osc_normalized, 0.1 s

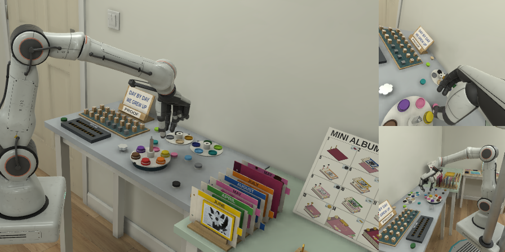R 555 225 917, 0 -1 -100, 48 88 0, 42, tips 22 35 177, 34 98 178, 9 98 178, -14 57 94, -30 56 84. Base. Camera 333 -1245 1595, 19 90 -40, 98 -17 8

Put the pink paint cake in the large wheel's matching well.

[0.040, -0.002, -0.047, 0.004, 0.004, 0.106, 0.39, 0.000, 0.000, 0.000, 0.000, 0.000, 0.000, 0.000, 0.000, 0.000, 0.000, 0.000, 0.000, 0.000, 0.000, 0.000, 0.000, 0.000, 0.000]
